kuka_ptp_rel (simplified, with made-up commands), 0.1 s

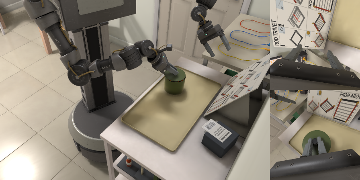R joints 27 -9 -56 95 -45 -59 -135, 404 234 822, 29 69 -67, 92 -38 1, 18. L joints 90 80 -118 135 -39 -61 -131, 448 464 884, 68 23 -69, -66 -21 -72, 86. Torso joints 709. Base. Camera 1094 -374 1545, -63 36 -69, 49 87 0

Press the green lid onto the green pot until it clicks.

R: PTP_REL {A1 0.10, A2 0.26, A3 -0.85, A4 -0.66, A5 1.54, A6 0.73, A7 -0.78}
R: GRIP(1.1)
L: PTP_REL {A1 -0.02, A2 -0.03, A3 0.00, A4 -0.06, A5 0.03, A6 0.04, A7 -0.03}
